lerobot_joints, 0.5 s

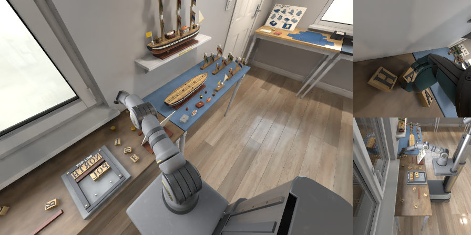R joints 16 68 6 50 -48 47 78, 648 -215 17, 0 -1 -100, 44 -90 0, 34, tips 13 15 104, 18 62 105, 3 60 105. Torso joints 488. Base. Head -48 50. Camera -8 100 696, 43 -48 -76, -75 -67 0
{"j1.pos": 15.9, "j2.pos": 67.6, "j3.pos": 5.7, "j4.pos": 50.0, "j5.pos": -47.8, "j6.pos": 46.5, "j7.pos": 78.0, "grip.pos": 42, "thumb_x.pos": 12.6, "thumb_y.pos": 14.8, "thumb_z.pos": 104.1, "index_x.pos": 17.8, "index_y.pos": 61.9, "index_z.pos": 105.3, "middle_x.pos": 3.2, "middle_y.pos": 60.4, "middle_z.pos": 105.2, "t1.pos": 487.6, "forward.pos": 0.0, "left.pos": 0.0, "turn_left.pos": 0.0, "pan.pos": -48.3, "tilt.pos": 49.5}

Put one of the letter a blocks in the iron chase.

{"j1.pos": 15.3, "j2.pos": 55.8, "j3.pos": 6.4, "j4.pos": 62.2, "j5.pos": -47.4, "j6.pos": 45.4, "j7.pos": 77.2, "grip.pos": 23, "thumb_x.pos": 12.6, "thumb_y.pos": 26.1, "thumb_z.pos": 103.2, "index_x.pos": 17.7, "index_y.pos": 55.4, "index_z.pos": 104.2, "middle_x.pos": 3.2, "middle_y.pos": 55.9, "middle_z.pos": 104.2, "t1.pos": 487.6, "forward.pos": 0.0, "left.pos": 0.1, "turn_left.pos": 0.0, "pan.pos": -48.2, "tilt.pos": 49.5}
